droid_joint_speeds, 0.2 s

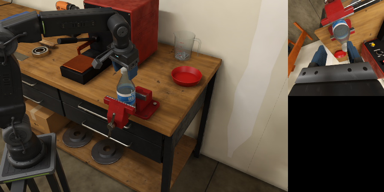R joints -13 5 91 9 77 -24, 394 69 277, 10 18 -98, -58 81 9, 58. Camera 277 -686 767, 19 76 -62, 97 -24 0

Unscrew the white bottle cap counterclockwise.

[-0.56, 0.30, -0.40, -0.54, 0.46, 0.64, 0.38]
